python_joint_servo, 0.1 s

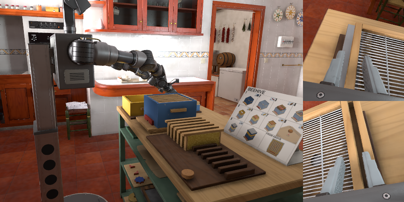R joints 85 -11 -123 41 -41 -19 -21, 784 -3 108, 71 0 -70, -13 -98 -13, 30. L joints 79 16 -111 42 -14 -13 -68, 865 227 109, 82 -10 -57, -12 -99 -1, 30. Torso joints 826. Base. Camera -128 -1323 470, 45 86 -23, 89 -46 1
right.servo_j([1.486, -0.197, -2.138, 0.708, -0.715, -0.336, -0.374])
right.gripper.move(0.030)
left.servo_j([1.371, 0.275, -1.943, 0.729, -0.252, -0.225, -1.190])
left.gripper.move(0.030)
torso.move(0.826)
base.move(0.000, 0.000, 0.000)

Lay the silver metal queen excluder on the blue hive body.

right.servo_j([1.482, -0.201, -2.140, 0.696, -0.712, -0.330, -0.379])
left.servo_j([1.367, 0.270, -1.944, 0.716, -0.250, -0.217, -1.192])
